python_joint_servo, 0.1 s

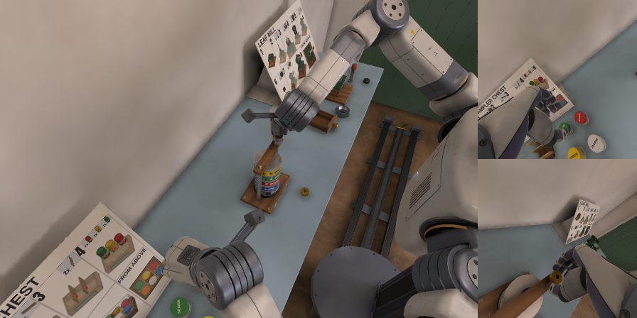R joints 122 5 -108 94 -83 103 -42, 503 -9 1061, 0 0 -100, 53 -85 0, 25, tips 16 27 124, 21 67 125, 4 67 126, -13 62 122, -28 64 110. L joints 104 86 -85 115 82 -74 28, 490 404 1066, 0 0 -100, -100 5 0, 41, tips 15 -19 124, 21 -74 125, 4 -75 125, -13 -75 122, -28 -77 110. Torso joints 656. Base. Camera 311 505 1657, 33 -52 -79, -87 -50 -3
right.servo_j([2.127, 0.079, -1.892, 1.641, -1.446, 1.790, -0.727])
right.gripper.move(0.025)
right.move_thumb(0.016, 0.027, 0.124)
right.move_index(0.021, 0.067, 0.125)
right.move_middle(0.004, 0.067, 0.126)
right.move_ring(-0.013, 0.062, 0.122)
right.move_little(-0.028, 0.064, 0.110)
left.servo_j([1.816, 1.496, -1.488, 2.009, 1.431, -1.286, 0.489])
left.gripper.move(0.041)
left.move_thumb(0.015, -0.019, 0.124)
left.move_index(0.021, -0.074, 0.125)
left.move_middle(0.004, -0.075, 0.125)
left.move_ring(-0.013, -0.075, 0.122)
left.move_little(-0.028, -0.077, 0.110)
torso.move(0.656)
base.move(0.000, 0.000, 0.000)

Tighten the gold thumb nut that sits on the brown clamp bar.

right.servo_j([2.137, 0.189, -1.863, 1.812, -1.610, 1.639, -0.999])
right.gripper.move(0.029)
right.move_thumb(0.016, 0.026, 0.124)
right.move_index(0.021, 0.070, 0.125)
right.move_middle(0.004, 0.070, 0.126)
right.move_ring(-0.013, 0.066, 0.122)
right.move_little(-0.028, 0.068, 0.109)
left.servo_j([1.816, 1.496, -1.488, 2.010, 1.431, -1.287, 0.491])
left.gripper.move(0.040)
left.move_little(-0.028, -0.077, 0.109)
